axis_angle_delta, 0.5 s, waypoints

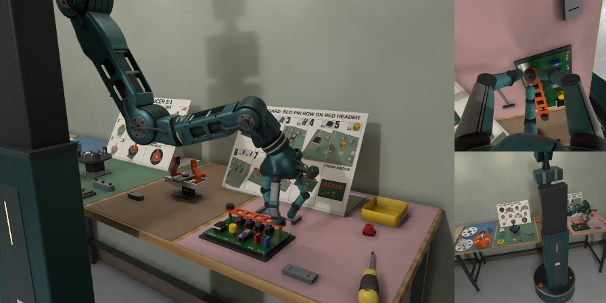R 188 -477 72, 0 -1 -100, -61 79 0, 29, tips 0 -23 152, 20 11 152, -20 12 152. Base. Camera -536 -793 414, 82 52 -24, 53 -85 -2

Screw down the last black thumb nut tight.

position: -0.1 0.6 4.2; rotation: -0.13 0.00 0.99 15.4; gripper: 4.3; thumb: 0.0 -0.9 0.0; index: 0.8 0.5 0.0; middle: -0.8 0.4 0.0
